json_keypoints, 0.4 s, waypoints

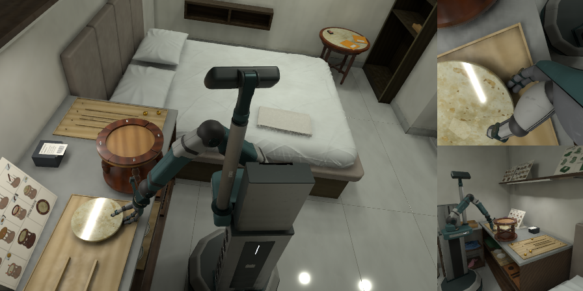R -27 600 839, -23 84 -49, 19 -45 -87, 75, tips 15 2 124, 24 92 126, 6 92 125. Base. Camera -764 362 2048, 69 -13 -71, -8 -99 11
{"arm": {"points": [0.1, 498.7, 897.6, -36.5, 621.4, 880.6, -18.0, 578.5, 797.8], "thumb": [15.3, 1.6, 124.0], "index": [23.8, 91.7, 125.5], "middle": [6.3, 91.5, 125.3]}, "base": [0.0, 0.0, 0.000]}

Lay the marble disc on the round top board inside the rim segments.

{"arm": {"points": [0.2, 517.2, 897.1, -35.2, 640.2, 880.0, -17.2, 597.1, 797.2], "thumb": [15.5, 1.5, 124.5], "index": [23.7, 91.0, 125.6], "middle": [6.8, 91.3, 125.3]}}
